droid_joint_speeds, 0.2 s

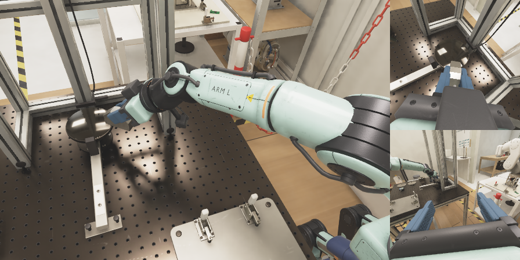R joints -27 -33 -15 133 62 41 70, 237 -71 329, 48 86 -17, 88 -46 14, 94. L joints 77 24 53 78 -73 29 54, 386 672 128, 49 57 -66, 76 -65 1, 23. Torso joints 213. Camera -100 674 596, 61 -25 -75, -33 -94 5

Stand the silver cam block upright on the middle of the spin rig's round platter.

[0.00, -0.01, 0.00, 0.00, 0.00, 0.00, 0.00, 0.00, -0.54, 0.80, 0.11, -1.40, 0.23, 0.46, -1.15, 0.85, 0.000]
